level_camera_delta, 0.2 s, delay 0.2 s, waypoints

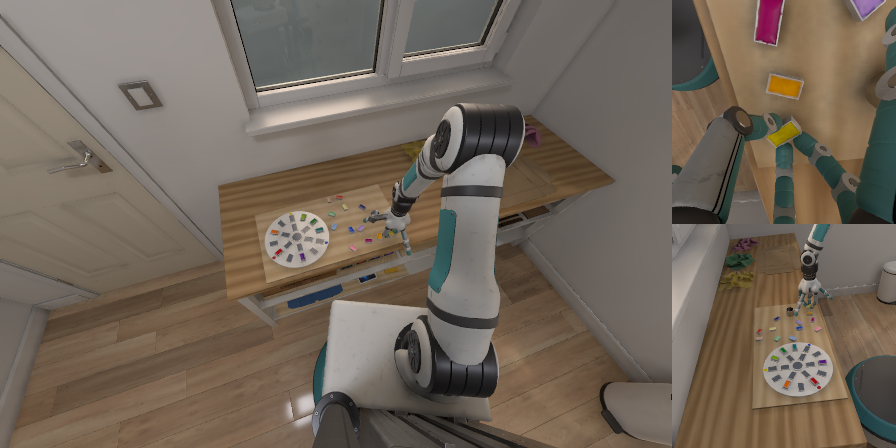R 227 846 501, 0 100 0, 69 0 73, 19, tips 0 -17 147, 109 -35 132, 10 15 147, -10 15 147, -109 -36 132. Camera 886, 0 84 54, 100 0 0

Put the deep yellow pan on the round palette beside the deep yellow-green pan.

R437473513500500501485t500504498i498501503m499497498r500497498l504501503
